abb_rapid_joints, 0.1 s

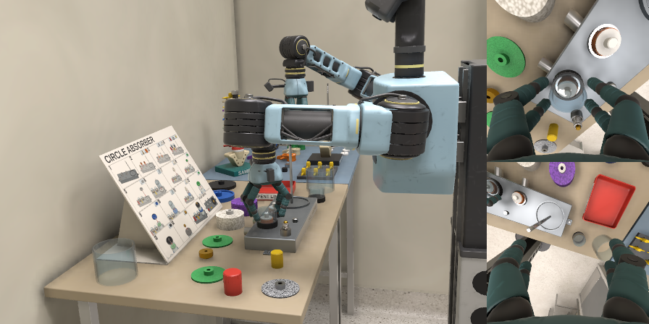R joints 85 74 -55 123 -75 115 -58, 363 -299 262, 1 0 -100, 34 -94 0, 112, tips 19 -66 131, 19 66 131, -19 66 131, -19 -66 131. L joints 95 12 -102 98 -87 79 -59, 395 -32 75, 0 0 -100, -82 -58 0, 52, tips 18 34 131, 19 -34 131, -19 -34 131, -19 34 131. Torso joints 701. Base. Camera 77 1169 506, 29 -93 -23, -96 -28 -5
T_ROB_R: MoveAbsJ [84.5,74.3,-55.2,122.7,-74.6,115.1,-58.4], vmax, fine, tool0;
T_ROB_R: g_MoveTo 111.7;
T_ROB_R: Set_thumb [18.6,-65.9,131.1];
T_ROB_R: Set_index [18.6,65.7,131.2];
T_ROB_R: Set_middle [-18.6,65.7,131.2];
T_ROB_R: Set_ring [-18.6,-65.7,131.2];
T_ROB_L: MoveAbsJ [94.8,11.6,-102.1,98.2,-86.7,78.5,-58.9], vmax, fine, tool0;
T_ROB_L: g_MoveTo 52.5;
T_ROB_L: Set_thumb [18.4,34.5,131.0];
T_ROB_L: Set_index [18.6,-34.2,130.9];
T_ROB_L: Set_middle [-18.6,-34.3,131.0];
T_ROB_L: Set_ring [-18.6,33.8,131.0];
Set_torso [700.7];
Set_base [0.0,0.0,0.0];

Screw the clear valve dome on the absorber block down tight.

T_ROB_R: Set_thumb [18.6,-65.8,131.2];
T_ROB_L: MoveAbsJ [95.3,11.6,-102.4,98.6,-86.7,78.1,-22.7], vmax, fine, tool0;
T_ROB_L: g_MoveTo 52.7;
T_ROB_L: Set_thumb [18.3,34.4,131.0];
T_ROB_L: Set_index [18.6,-34.4,130.9];
T_ROB_L: Set_middle [-18.6,-34.1,131.0];
T_ROB_L: Set_ring [-18.6,34.0,131.0];
Set_base [0.1,0.0,0.0];
